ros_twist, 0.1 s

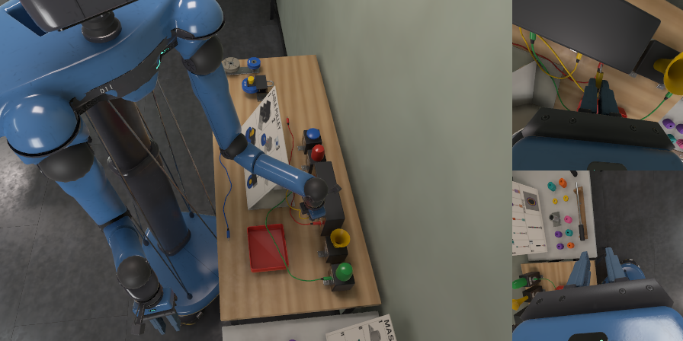R 404 -315 313, 42 -13 -90, -64 -75 -19, 30. L 481 273 139, 0 12 -99, 84 -55 -7, 10. Base. Camera 700 -313 1379, -34 41 -85, 77 63 0

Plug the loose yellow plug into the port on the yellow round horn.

right_twist: {linear: {x: 0.000, y: 0.000, z: 0.000}, angular: {x: 0.00, y: 0.00, z: 0.00}}
right_gripper: {position: 0.030}
left_twist: {linear: {x: 0.149, y: -0.167, z: -0.147}, angular: {x: -0.07, y: -0.10, z: -0.49}}
left_gripper: {position: 0.000}
cmd_vel: {linear: {x: 0.000, y: 0.000}, angular: {z: 0.00}}
